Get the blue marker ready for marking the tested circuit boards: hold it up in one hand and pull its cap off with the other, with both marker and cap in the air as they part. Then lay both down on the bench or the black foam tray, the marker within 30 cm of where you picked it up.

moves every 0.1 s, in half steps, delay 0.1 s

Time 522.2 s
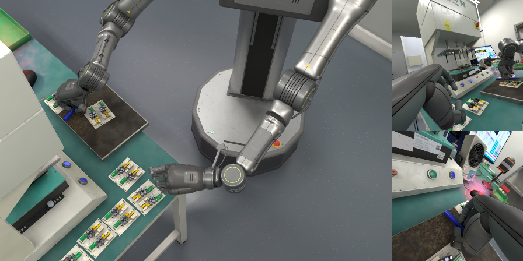C560 R392829462499600500403499525002t521541628i521571629m507552588r488548579l475546571e431791539 L473807390434569531576560525014t520467628i521421629m507448589r488452579l474453571e578765440

Rt500503500
Rt500500499i500499500m500500499r500500499l500500499
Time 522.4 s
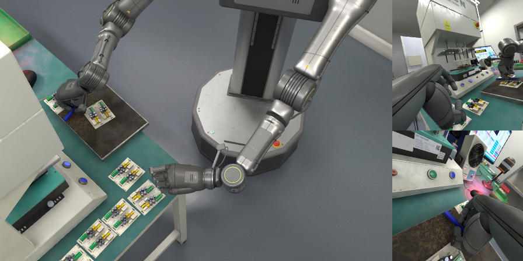C560 R392829462499600500403499525000t521542628i522570629m507552588r488548579l475546571e431791539 L474807390434569531576560526014t520467628i521421629m507448589r488452579l474453571e578765440

Rt501502498i501497498m500500497r500500497l500500497
Rt501503498m500500496r500500496l501500497
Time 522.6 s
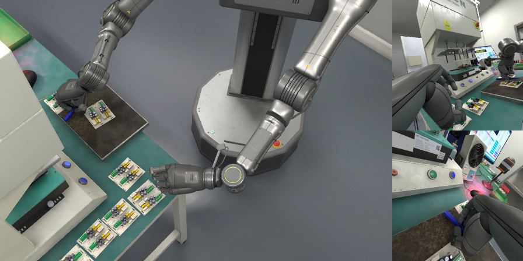C560 R392829461499600500403499525000t521543628i522570629m507552588r488548579l475546571e431791539 L474807390434569531576560526014t520467628i521421629m507448589r488452579l474453571e578765440

Rm500500496r500500496l501501497
Rt500503499i500497500m500500496r500500497l501501497
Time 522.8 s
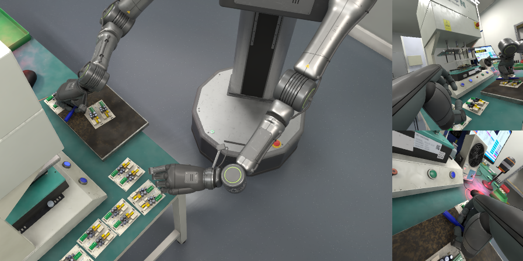C560 R392829462499600500403499525000t521543627i522569628m508552586r488548576l475546569e431792539 L474807390434569531576560526014t520467628i521421629m507448589r488452579l474453571e578765440

Rm500500496r500500497l501501497
Rm500500496r500500497l500501497
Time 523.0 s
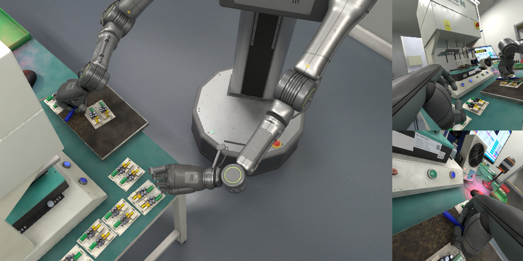C560 R392829462499600500403499525000t521543627i522569628m508552583r488548574l475547567e431792539 L474807390434569531576560526014t520467628i521421629m507448589r488452579l474453571e578765440

Rm500500496r500501497l500500497
Rm500500496r500501497l500500497
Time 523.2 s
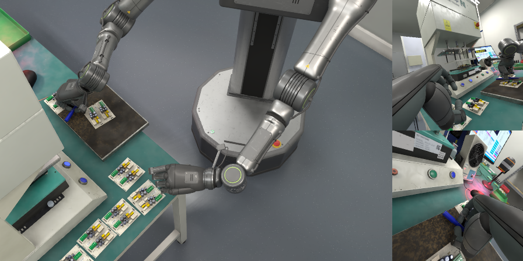C560 R392829461499600500403499525000t521543627i522569628m508552580r489548572l475548565e431792539 L474807390434569531576560526014t520467628i521421629m507448589r488452579l474453571e578765440

R504504502m500500497r500501497l500501497
R504496502m500501497r499501497
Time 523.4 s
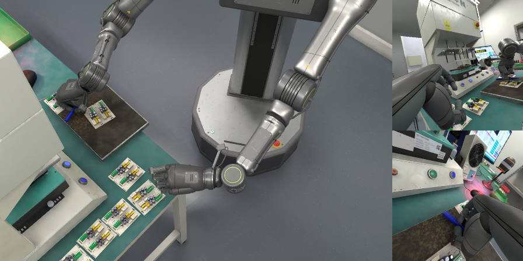C560 R392829461499600500403499525000t521543627i522569628m508552578r489548570l475548563e431792539 L474807390434569531576560526014t520467628i521421629m507448589r488452579l474453571e578765440

R506486501
R509468500498500499500
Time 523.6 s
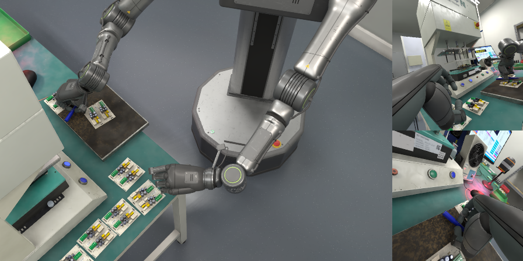C560 R392829461499600500403499525000t521543627i522569628m508552576r488549568l474549561e431792539 L474807390434569531576560526014t520467628i521421629m507448589r488452579l474453571e578765440

R512450497496496500500t501503499i501497499m500501499r500502499l500501499
R522436491491490500500t501504499
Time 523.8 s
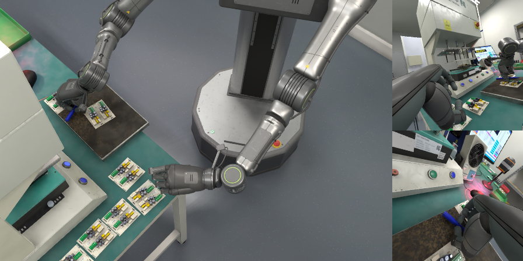C560 R393828461500600500403500525000t521543627i522569629m508553575r488549568l474549561e430791539 L473807390435569531576560526014t520467628i521421629m507448589r488452579l474453571e578765440

R535430486487484500500
R554432475486476502500i500496499
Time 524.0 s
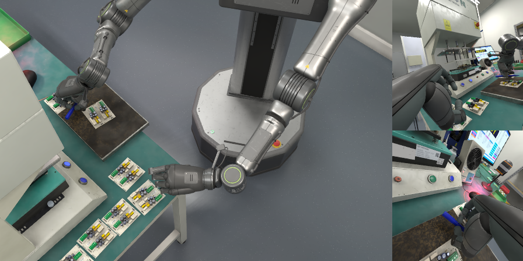C560 R394823461499600498403500523000t521543627i522569629m508554574r488551567l474550560e428789539 L473807390435569531576560526014t520467628i521421629m507448589r488452579l474453571e578765440

R572436465485470504500
R593446453486464511500
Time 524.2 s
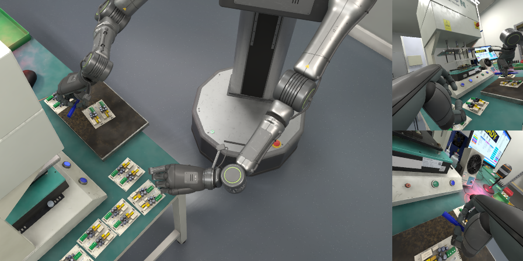C560 R398817459499600493402500517000t521544627i522569629m508554574r488551567l474550560e427788540 L473807390434569531576560526014t520467628i521421629m507448589r488452579l474453571e578765440

R605456446489464519500
R605470446495472524500
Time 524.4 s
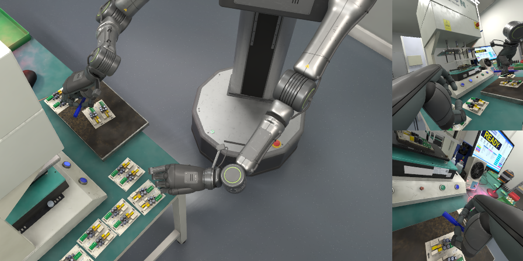C560 R405812455498599489400499507000t521544627i522568629m508554574r488551567l474550560e429790539 L473807390435569531576560526014t520467628i521421629m507448589r488452579l474453571e578765440

R599480450501482529500
R597488449507488528500
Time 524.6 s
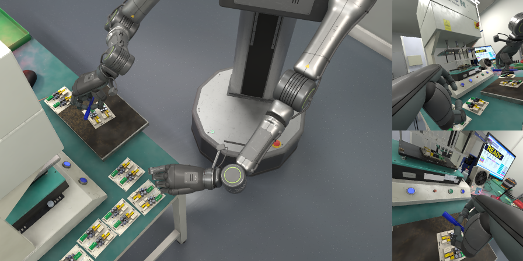C560 R414809450492599486400492497000t521544627i522568629m508554574r488551567l474550560e438797535 L473807390434569531576560526014t520467628i521421629m507448589r488452579l474453571e578765440

R608492445512490521500
R619492437516488512500
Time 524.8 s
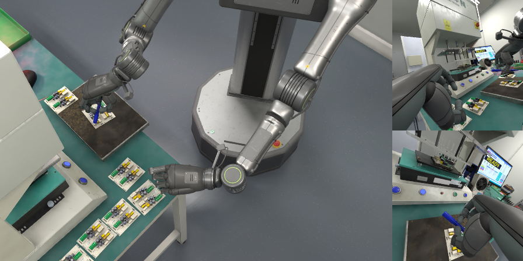C560 R421808446485598487402484493000t521544627i522568629m508554574r488551567l474550560e451805528 L473807390434569531576560526014t520467628i521421629m507448589r488452579l474453571e578765440

R626494429517486501500
R626494425515484496500
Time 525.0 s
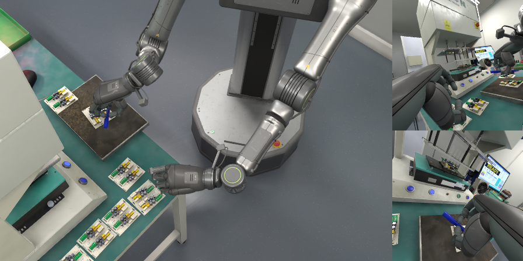C560 R430808441481598491403480490000t521544627i522568629m508554574r488551567l474550560e466810519 L473807390435569531576560526014t520467628i521421629m507448589r488452579l474453571e578765440

R623494423515482492500
R617494421512478493500
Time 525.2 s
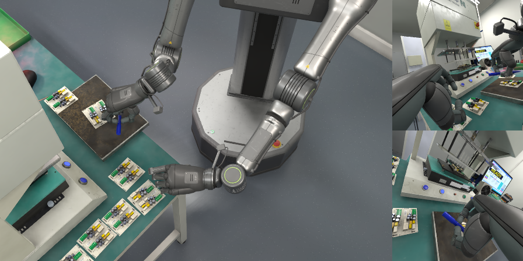C560 R441807435482598495403481484000t521544627i522568629m508554574r488551567l474550560e479812510 L474807390434569531576560526014t520467628i521421629m507448589r488452579l474453571e578765440

R611496420508476497500
R600498419504476502500
